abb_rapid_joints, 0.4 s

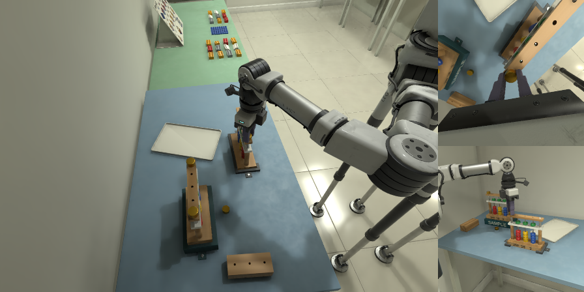R joints -55 93 84 115 84 93 159, 684 -27 976, 0 -2 -100, -64 -77 2, 24. Torso joints 668. Base. Camera 822 490 1521, -5 -66 -75, -99 12 -4
MoveAbsJ [-54.7,92.8,84.1,114.8,84.4,93.0,159.1], vmax, fine, tool0;
g_MoveTo 23.8;
Set_torso [668.0];
Set_base [0.0,0.0,0.0];

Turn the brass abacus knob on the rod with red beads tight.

MoveAbsJ [-54.7,92.9,84.1,114.6,84.3,93.2,159.4], vmax, fine, tool0;
g_MoveTo 38.8;
